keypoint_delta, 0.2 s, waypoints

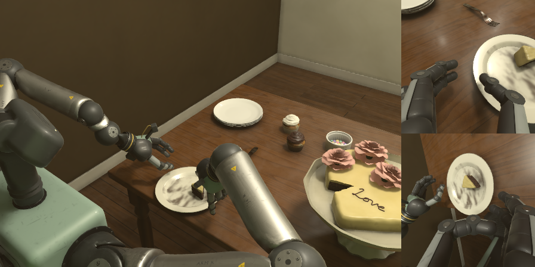R -24 764 873, -27 76 59, 55 62 -56, 2, tips 0 26 103, 23 60 149, 0 46 146, -23 83 144. L -143 834 1074, 70 66 26, 27 9 -96, 38, tips 0 29 145, 23 -26 147, 0 -26 147, -23 -103 128. Camera 891, -2 56 83, 100 4 0

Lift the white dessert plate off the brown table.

R502501486501489512498497504t500500500i500495500m500500500r500503498 L500506500501500496499499504t500500500i500500500m500500500r500500500
